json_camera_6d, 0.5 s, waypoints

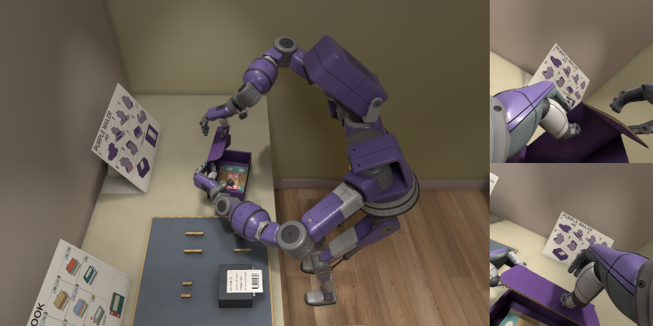R -121 -114 1395, -16 72 67, -98 -22 0, 45, tips 15 17 125, 21 77 125, 4 77 125, -13 77 122. L -148 7 1395, 6 -64 77, 100 9 1, 3, tips 16 -28 124, 23 -46 124, 3 -46 124, -12 -47 121. Base. Camera 2048, 1 -67 -74
{"right": {"position": [-0.121, -0.114, 1.395], "rotation": [-0.148, 0.657, -0.739, -0.976, -0.216, 0.004], "gripper": 0.045, "thumb": [0.015, 0.017, 0.125], "index": [0.021, 0.077, 0.125], "middle": [0.004, 0.077, 0.125], "ring": [-0.013, 0.077, 0.122]}, "left": {"position": [-0.148, 0.007, 1.395], "rotation": [0.076, -0.764, -0.640, 0.996, 0.094, 0.006], "gripper": 0.003, "thumb": [0.016, -0.028, 0.124], "index": [0.023, -0.046, 0.124], "middle": [0.003, -0.046, 0.124], "ring": [-0.012, -0.047, 0.121]}, "base": [0.000, 0.000, 0.000]}

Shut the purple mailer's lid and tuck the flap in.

{"right": {"position": [-0.114, -0.083, 1.429], "rotation": [-0.174, 0.649, -0.741, -0.985, -0.106, 0.138], "gripper": 0.045, "thumb": [0.015, 0.017, 0.125], "index": [0.021, 0.076, 0.125], "middle": [0.004, 0.077, 0.125], "ring": [-0.013, 0.077, 0.122]}, "left": {"position": [-0.148, 0.007, 1.395], "rotation": [0.074, -0.765, -0.640, 0.996, 0.092, 0.006], "gripper": 0.000, "thumb": [0.015, -0.047, 0.118], "index": [0.020, -0.038, 0.121], "middle": [0.005, -0.037, 0.118], "ring": [-0.011, -0.046, 0.120]}, "base": [0.000, 0.000, 0.000]}
